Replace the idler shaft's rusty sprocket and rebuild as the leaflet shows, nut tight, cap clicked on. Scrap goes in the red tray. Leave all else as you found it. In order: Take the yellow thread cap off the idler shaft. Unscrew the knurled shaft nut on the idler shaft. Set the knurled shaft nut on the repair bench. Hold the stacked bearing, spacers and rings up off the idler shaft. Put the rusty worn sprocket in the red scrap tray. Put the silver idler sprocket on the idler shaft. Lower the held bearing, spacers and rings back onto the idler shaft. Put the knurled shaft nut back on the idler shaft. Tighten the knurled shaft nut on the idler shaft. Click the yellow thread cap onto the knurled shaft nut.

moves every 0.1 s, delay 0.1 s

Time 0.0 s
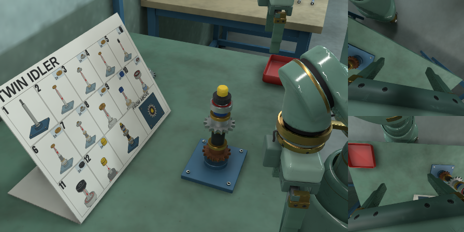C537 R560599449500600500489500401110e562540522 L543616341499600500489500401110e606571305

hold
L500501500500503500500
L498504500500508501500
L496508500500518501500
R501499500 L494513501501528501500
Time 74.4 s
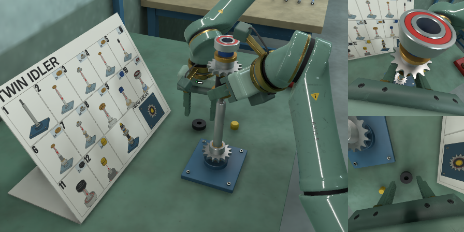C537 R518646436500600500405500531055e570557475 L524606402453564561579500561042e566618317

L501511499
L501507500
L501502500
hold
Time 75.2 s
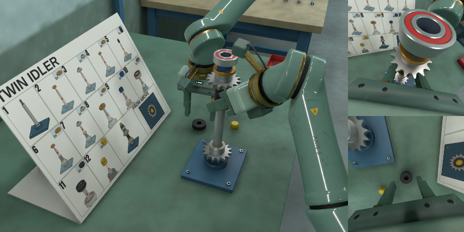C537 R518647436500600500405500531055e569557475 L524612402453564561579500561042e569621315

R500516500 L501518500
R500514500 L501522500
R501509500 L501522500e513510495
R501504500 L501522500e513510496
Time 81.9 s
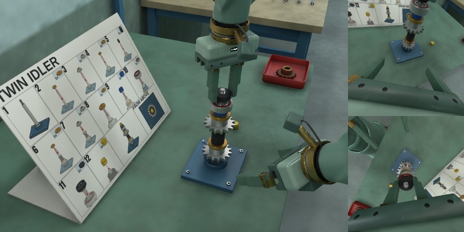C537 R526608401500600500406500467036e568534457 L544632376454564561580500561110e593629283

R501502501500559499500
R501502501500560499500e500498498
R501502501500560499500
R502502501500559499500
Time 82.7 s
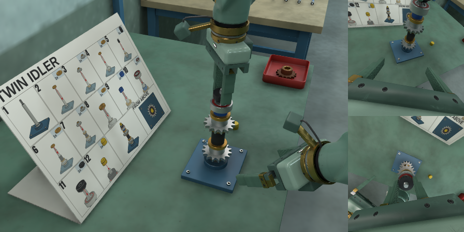C537 R526608401499600500488500599036e569533457 L544632376454564561580500561110e594628283

R502502500500560499500e501496496
R502502500499559499500
R502502500499559499500
R502502500499560499500
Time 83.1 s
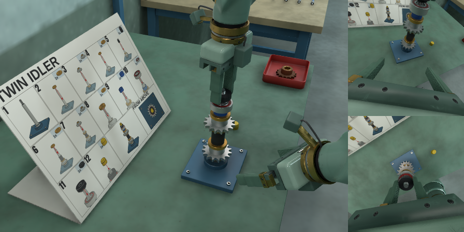C537 R526608401499600500570500571036e569531456 L544632377454564561580500561110e594628283

R502502500500560499500
R502501500500559499500
R501499500500559499500
R501497500500555499500
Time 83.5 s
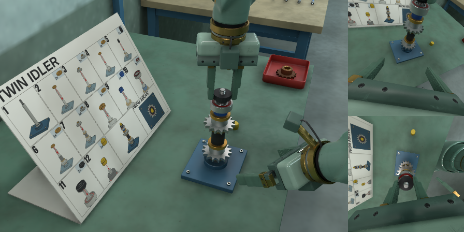C537 R526608401500600500599500490036e569530455 L544632377454564561580500561110e594628283

R501496500499534500500
R501496500499512500500
hold
hold
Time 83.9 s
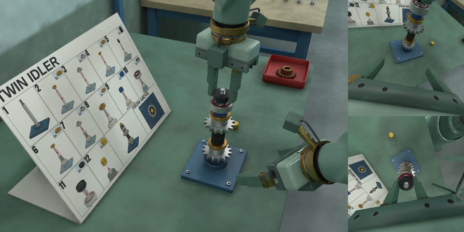C537 R526608401500600500581500441036e570530455 L543632376454564561580500561110e594628283

R501498500500489500518
R501499500500475500500
R501500500500459499500
R500501500500447499500
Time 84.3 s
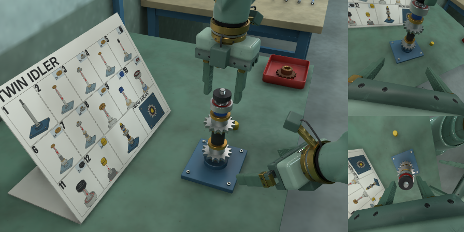C537 R526607401499600500590500456054e570530455 L544631377454564561580500561110e594628283

R500501500500442500500
R501500500500442501500
R501499500500441501500
R501499500500441500500
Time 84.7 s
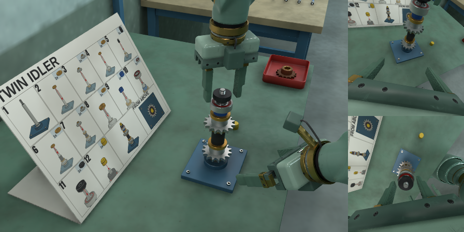C537 R526608401500600500592500538054e569532456 L544632377454564561580500561110e594628283

R500500500500441500500
R500500500500441500500
R501500500500441500500
R501499500500441501500e501497499
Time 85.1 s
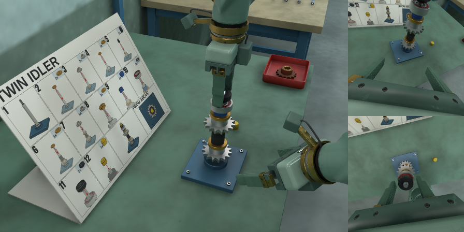C537 R526608401500600500528500596054e569533456 L544632377454564561580500561110e594628283

R500499500500441501500
R500499500500441500500
R500500500500441500500
R501500500500441500500
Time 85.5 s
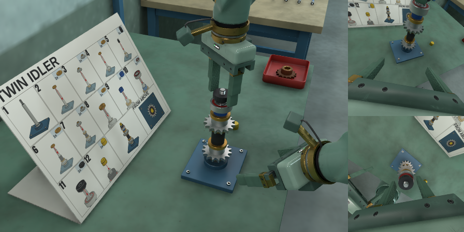C537 R526608401500600500442500582054e569532456 L544632376454564561580500561110e594628283

R501500500500441500500
R500499500500441500500
R500499500500441500500
R501500500500441500500
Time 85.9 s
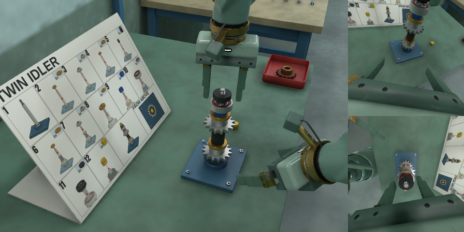C537 R526608401500600500400500506054e568533457 L544632377454564561580500561110e594628283

R501500500500441500500
R500499500500441500500
R500499500500441500500
R501500500500447500470
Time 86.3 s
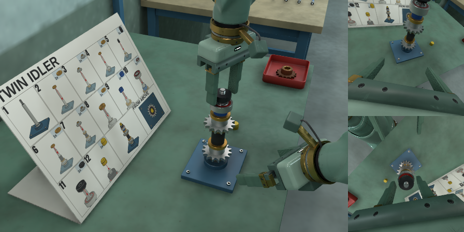C537 R526608401500600500434500425054e568534457 L544632377454564561580500561110e594628283

R501500500500478500500
R500500501500513500500
R500500501500538500500
R500500501500553500500e500498498
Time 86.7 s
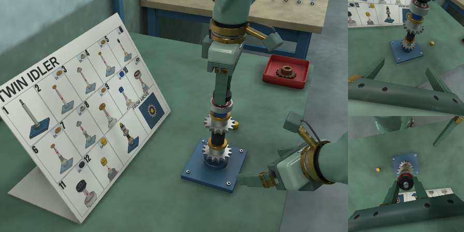C537 R526608401500600500463500407037e568534458 L544632376454564561580500561110e594628283

R500500501500559500500
R501500501500560500500
R501500501500559500500
R501500501500559500500
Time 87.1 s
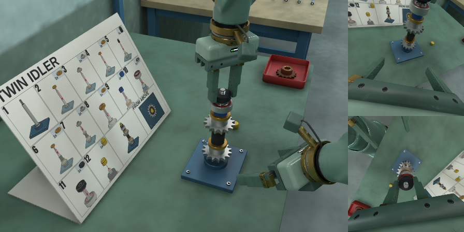C537 R526608401500600500406500466037e568534457 L544632376454564561580500561110e594628283

R501500501500560500500e501497498
R501500501500560499500
R501500501500559499500
R501500501500559500500
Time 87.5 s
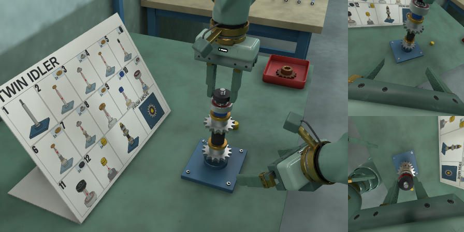C537 R526608401500600500415500552037e568533457 L544632376454564561580500561110e593629283

R501499501500560500500
R501499501500560500500
R502499501500559500500
R502499501499559500500e501496499
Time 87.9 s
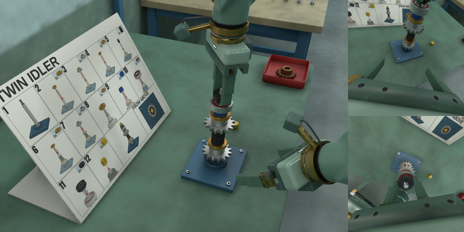C537 R526608401500600500488500599037e569533456 L544632376454564561580500561110e593629283

R502499501499560500500
R501499500500560500500
R501499500500559499500
R501499500499559500500
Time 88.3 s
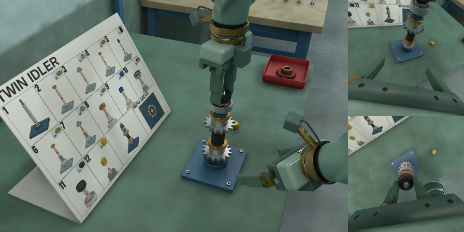C537 R526608401500600500570500571037e569532456 L543632376454564561580500561110e594628283

R501499500500559500500
R501499500500559499500
R501499500500559500500e502494496
R501499500500555500500
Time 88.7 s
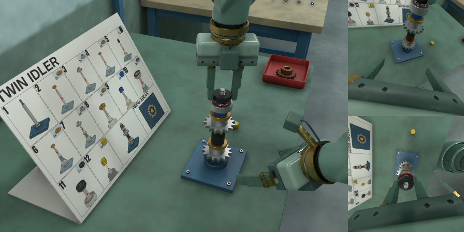C537 R526608401500600500599500490037e569531456 L544632377454564561580500561110e594628283

R501499500500534499500
R501499500500512500500
hold
hold
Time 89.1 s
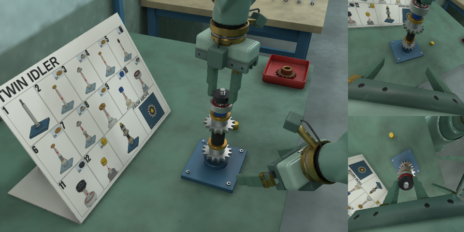C537 R526608401500600500581500441037e570529454 L544632377454564561580500561110e594628283

R501499500500488500517
R501499500500475500500
R501499500500460500500
R500500500500447500500
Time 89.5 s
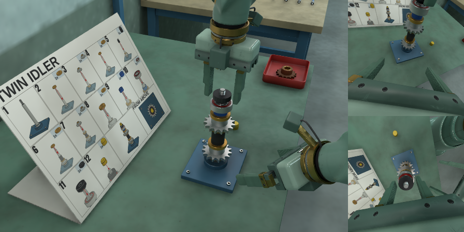C537 R526608401500600500593500464054e569530455 L544632377454564561580500561110e594628283

R500500500500442500500
R500500500500441500500
R500499500500441500500
R500499501500441500500
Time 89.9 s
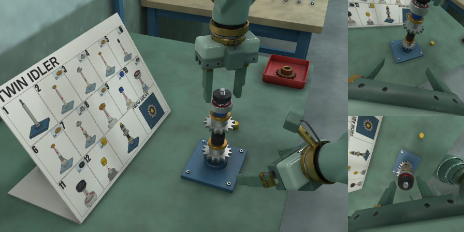C537 R526608401500600500592500538054e569531455 L544632377454564561580500561110e594628283

R501500501500441500500
R501500500500441500500
R500499500500441501500
R500499500499441501500
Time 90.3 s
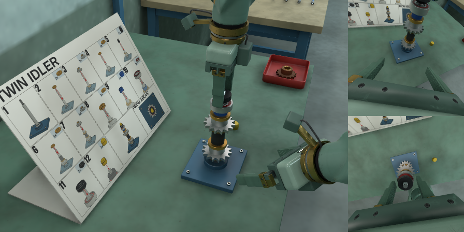C537 R526608401501600500527499596054e569532456 L544632377454564561580500561110e594628283

R501500500500441500500
R501500500500441500500
R500499499500441500500
R500499500500441500500
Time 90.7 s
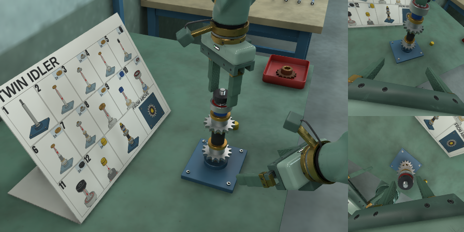C537 R526608401500600500442500581054e568533457 L544632377454564561580500561110e594628283

R501500500500441500500
R501500500500441500500
R500499500500442500500
R500499500500442500500
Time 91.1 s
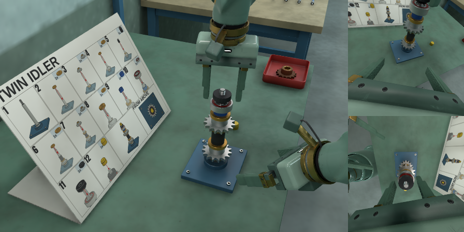C537 R526608401500600500400500505054e568534457 L544632377454564561580500561110e594628283

R501500500500441500500
R501500500500441500500
R500499500500441500500
R500499500500447500470
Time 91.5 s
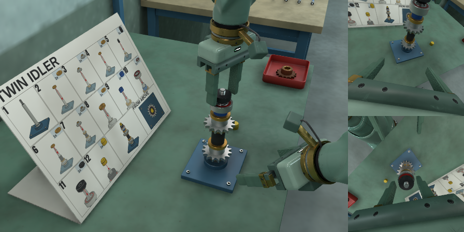C537 R526608401500600500433500425054e568534457 L544632377454564561580500561110e594628283

R500500500500477500500
R501500500500512500500e501498500
R501500501500539500500
R501500501500553500500
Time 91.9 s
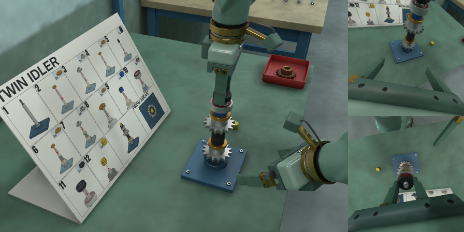C537 R526608401500600500463500407037e568534457 L544632376454564561580500561110e594628283

R501500501500559500500
R501500501500560500500e501498500
R501500501500560500500
R501500501500560500500
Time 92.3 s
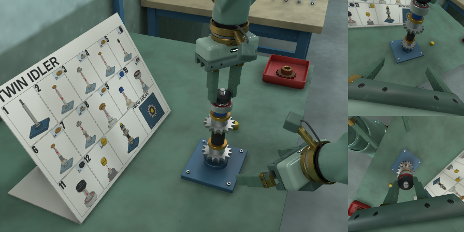C537 R526608401500600500406500465037e568534457 L544632376454564561580500561110e594628283

R501500501500560500500
R501500501500560500500e501496497
R501500501500560500500
R501500501500560500500
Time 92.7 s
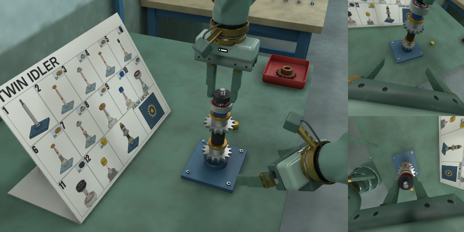C537 R526608401500600500414500552037e568533457 L544632376454564561580500561110e594628283

R501500501500560499500
R501500501500560499500
R501500501500560500500
R500500501500559500500
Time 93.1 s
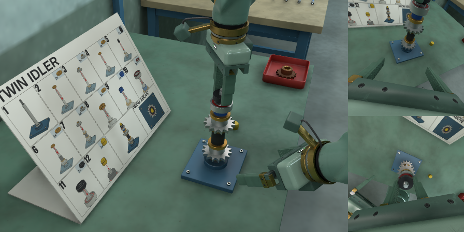C537 R526608401500600500488500599036e569533456 L544632376454564561580500561110e593628283

R500500501500560500500
R500500501500560500500
R500500501500559499500
R500500501500560499500e501496497
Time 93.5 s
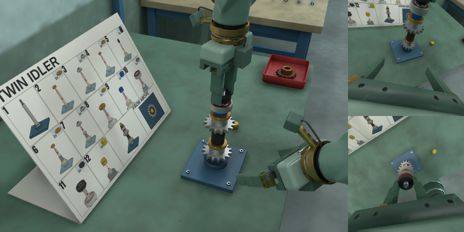C537 R526608401500600500570500572036e569532456 L544632376454564561580500561110e593628283

R501500501500560500500
R501500501501559500500
R501500501500559499500
R501500501500555499500
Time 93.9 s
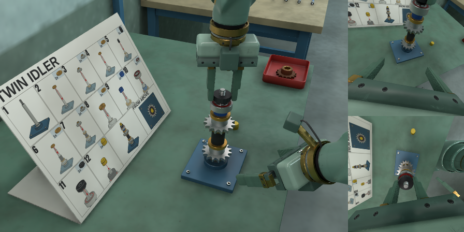C537 R526608401500600500599500490036e569531455 L544632376454564561580500561110e594628283

R501500501500535499500
hold
R501499501500502499500
hold
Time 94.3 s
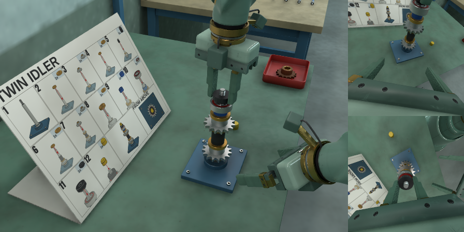C537 R526608401499600500581500441036e569530455 L544632376454564561580500561110e594628283

R501499501500498499518
R501499501500488500500
R501499501500476500500
R501500500500460499500
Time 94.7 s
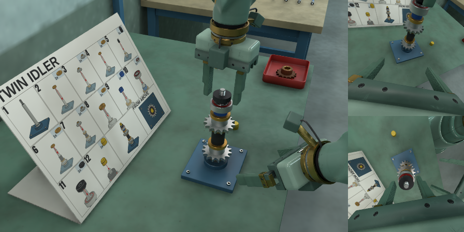C537 R526608401499600500587500451054e569530455 L544632377454564561580500561110e594628283

R500500500501447500500
R500500500500442500500
R501499500500441500500
R501499500500441500500
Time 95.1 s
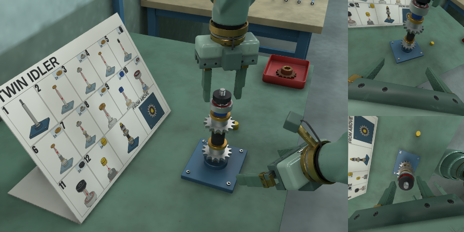C537 R526608401500600500596500528054e569532456 L544632377454564561580500561110e594628283

R500500500500441500500
R500500500500441501500
R500500500500441501500
R501499500500441500500
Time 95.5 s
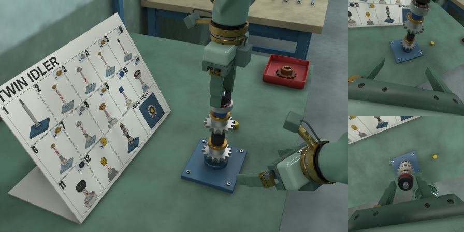C537 R526608401500600500538500592054e569533456 L544632377454564561580500561110e594628283

R501499499500441500500
R500499500500441500500
R500500500500441500500
R500500500500441500500
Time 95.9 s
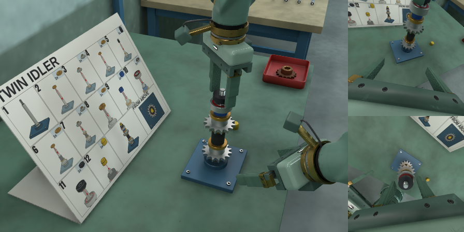C537 R526608401500600500451500587054e568534457 L544632376454564561580500561110e594628283

R501500500500441500500
R501499500499441500500
R501499500499441500500
R500500500500441500500e501497498
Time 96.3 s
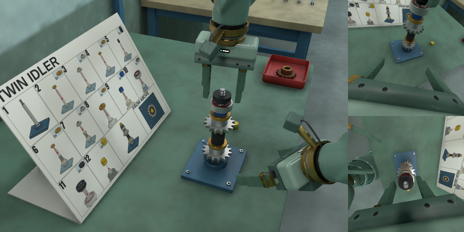C537 R526608401500600500401500516054e568534457 L544632376454564561580500561110e594628283

R500500500500442500500
R500499500500442500500
R501499500500441501500
R501500500500441500500
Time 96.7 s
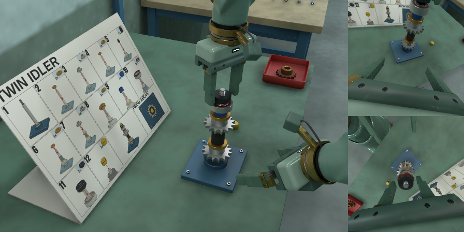C537 R526608401500600500425500433054e568534457 L544632376454564561580500561110e593629283

R500500500500447500470
R500499500500477500500
R501499500500512500500
R501499500500538500500
